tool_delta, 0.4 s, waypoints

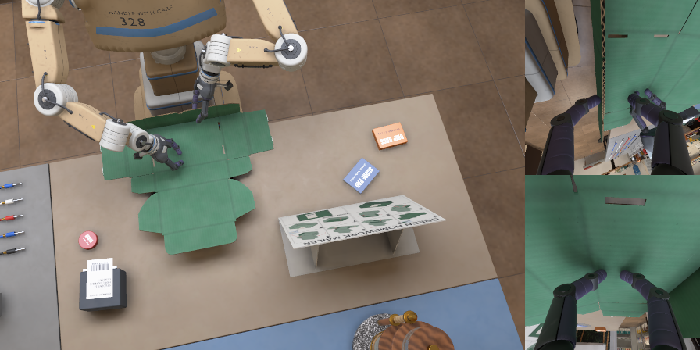R -262 1526 590, 42 90 8, -20 0 98, 19, tips 0 -17 146, 0 19 147. L -202 1467 727, -32 86 -38, 30 -29 -91, 40, tips 0 31 146, 0 -26 147. Base. Camera 1545, 1 94 33, 100 -1 0

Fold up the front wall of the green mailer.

R504503514500501500519t500492502i500510504 L506486499503496502504i500496500 B500500500
